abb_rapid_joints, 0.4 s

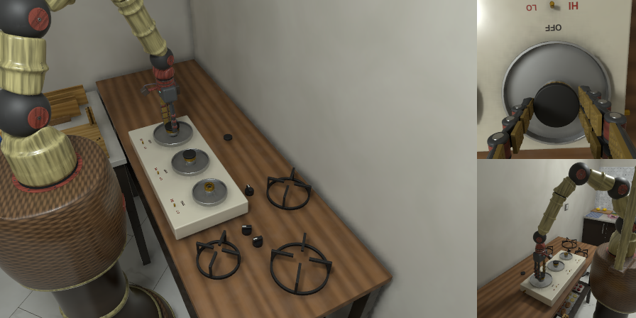R joints -45 24 38 93 0 25 33, 406 372 128, 0 0 -100, -19 98 0, 56. Torso joints 410. Base. Camera 339 -890 1008, 20 73 -66, 96 -27 -1
MoveAbsJ [-44.6,23.8,38.2,92.5,0.2,25.3,33.3], vmax, fine, tool0;
g_MoveTo 56.1;
Set_torso [409.7];
Set_base [0.0,0.0,0.0];

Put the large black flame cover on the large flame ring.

MoveAbsJ [-44.6,23.8,38.2,92.4,0.2,25.4,33.3], vmax, fine, tool0;
g_MoveTo 71.3;
Set_base [-0.1,0.0,0.0];
